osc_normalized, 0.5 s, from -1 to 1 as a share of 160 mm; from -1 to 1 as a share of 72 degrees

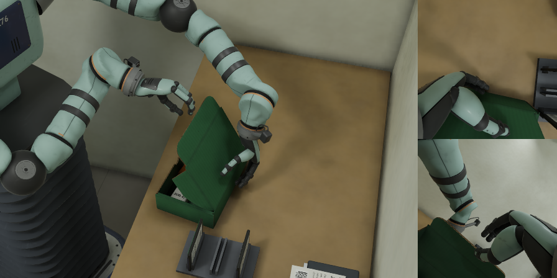R 453 174 252, 59 17 -79, 78 13 62, 22, tips 12 22 104, 18 56 105, 3 57 105. L 581 183 81, -22 -81 -55, -29 -48 83, 70, tips 12 2 104, 18 -80 106, 3 -81 105. Base. Camera 1003 -580 1211, -36 56 -75, 84 54 0

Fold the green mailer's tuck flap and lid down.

[0.065, 0.002, -0.092, 0.000, 0.000, 0.000, 0.45, 0.000, 0.000, 0.000, 0.000, 0.000, 0.000, 0.000, 0.000, 0.000, -0.017, -0.011, -0.002, 0.000, 0.000, 0.000, -0.74, 0.000, 0.000, 0.000, 0.000, 0.000, 0.000, 0.000, 0.000, 0.000, 0.000, 0.000, 0.000]
